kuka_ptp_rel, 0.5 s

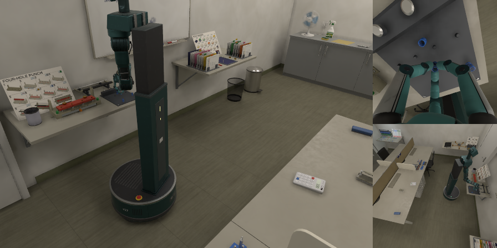R joints 57 16 92 37 -90 117, 362 -312 40, 0 -1 -100, -98 -20 0, 10, tips 0 -13 152, 11 7 152, -12 7 152. Torso joints 675. Base. Camera -908 1329 950, 32 -79 -52, -92 -39 2

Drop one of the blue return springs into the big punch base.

PTP_REL {A1 -11.28, A2 -7.50, A3 16.99, A4 -1.42, A5 -4.65, A6 9.83}
GRIP(0.0)
